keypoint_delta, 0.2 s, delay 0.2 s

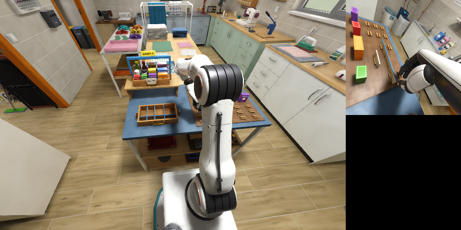R 178 579 562, 3 100 -1, 77 -3 -63, 14, tips 21 49 176, 33 84 178, 9 84 178, -14 57 94, -30 55 84. Base. Camera 686, 0 76 65, 100 0 0

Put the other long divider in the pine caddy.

R534501504505499505490499491t500500500i500500500m500499501r500500500l500500500 B500500500
